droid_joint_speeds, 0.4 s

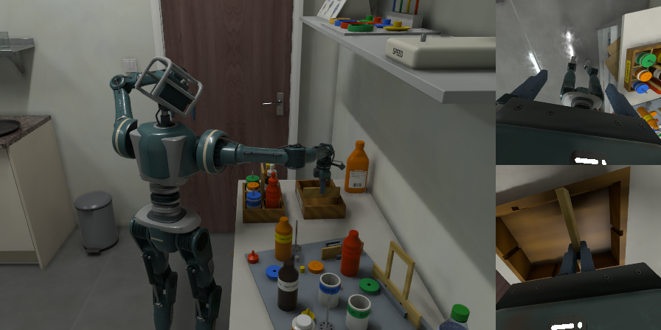R joints 91 79 -105 72 95 -77 57, 415 -587 102, 0 0 -100, -90 -43 0, 9. L joints 135 36 -96 108 131 -98 74, 333 114 416, 0 0 -100, 0 -100 0, 110. Torso joints 498. Base. Camera -1247 -933 982, 84 37 -41, 40 -92 -1

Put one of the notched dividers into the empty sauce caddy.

[-0.23, -0.08, -0.04, -0.10, 0.07, 0.25, -0.03, 1.00, 0.00, 0.00, 0.00, 0.00, 0.00, 0.00, 0.00, 0.00, 0.000, 0.000, 0.000, 0.000]
